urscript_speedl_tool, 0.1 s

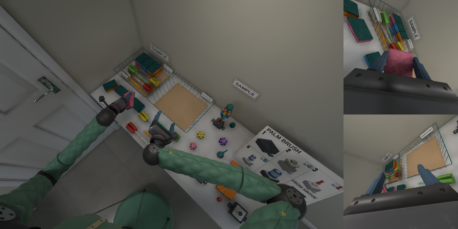R -49 729 298, 20 41 89, 65 62 -44, 88. L -302 831 498, 30 41 86, 79 -61 2, 66. Base. Camera 1040, -3 91 41, 100 3 0

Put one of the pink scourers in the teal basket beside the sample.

speedl(in_tool([-0.014, -0.020, 0.058, 0.23, -0.04, 0.64]), a=5) # right
rq_move(51) # right
speedl(in_tool([-0.048, 0.150, 0.017, -0.49, -0.35, -0.43]), a=5) # left
rq_move(126) # left
set_base([0.000, 0.000, 0.00])
